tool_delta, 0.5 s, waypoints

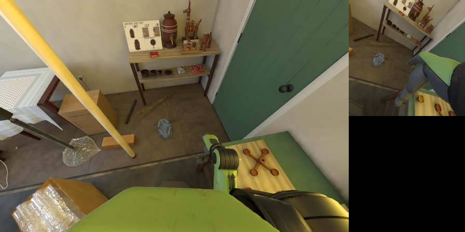R 159 602 207, -1 100 0, 3 0 100, 96, tips 15 -12 123, 23 106 124, 6 106 125, -10 40 66. Base. Camera 1584, 0 83 56, 100 0 0

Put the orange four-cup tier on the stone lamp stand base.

R499498499500500500500t500500500i499500500m499500500r500499501 B499500404
